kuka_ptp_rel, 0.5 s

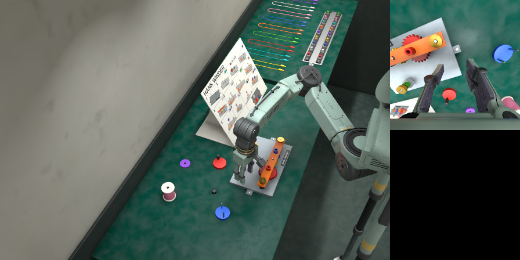R joints 49 106 -78 123 110 -91 96, 596 103 95, -1 0 -100, 34 94 -1, 49. Torso joints 600. Base. Camera 300 1018 1361, 33 -60 -73, -91 -42 -6

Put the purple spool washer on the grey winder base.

PTP_REL {A1 -10.40, A2 -3.31, A3 -4.82, A4 -21.04, A5 -6.17, A6 -2.66, A7 -31.92}
GRIP(61.9)
